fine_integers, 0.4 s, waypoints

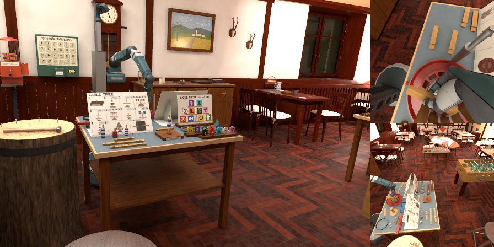R 171 -490 895, -60 49 -63, 66 -13 -74, 2, tips 15 33 124, 16 56 126, 7 44 66. Base. Camera -520 -2695 1311, 44 86 -25, 89 -44 5
17069,-48975,89470,-18653,-12911,3000,214,1527,3286,12420,1605,5646,12602,664,4353,6589,0,0,0

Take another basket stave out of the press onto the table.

17294,-47902,91431,-18521,-13049,3063,0,1700,4670,12015,1844,4195,12080,664,4354,6317,12,0,-3
